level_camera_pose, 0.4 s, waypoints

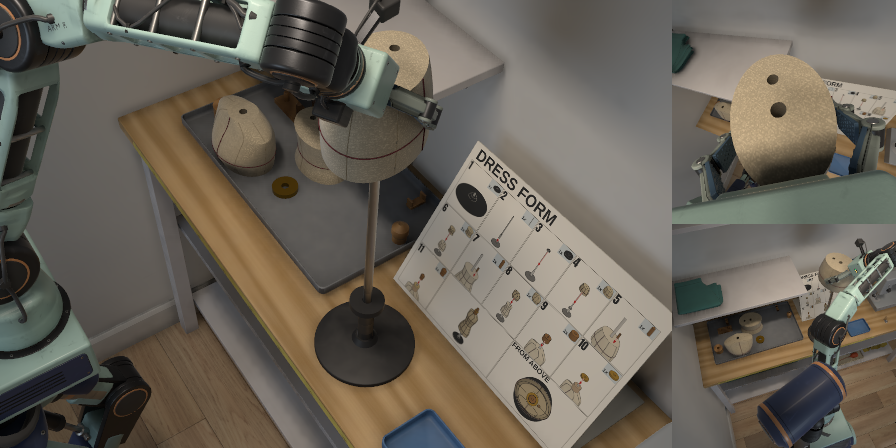R 58 647 767, 30 75 60, 90 0 -44, 126. Base. Camera 1168, 1 75 66, 100 -1 0
R514662442530575560590500456126 B500500500

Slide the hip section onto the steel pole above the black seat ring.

R514696441501575566600500499117
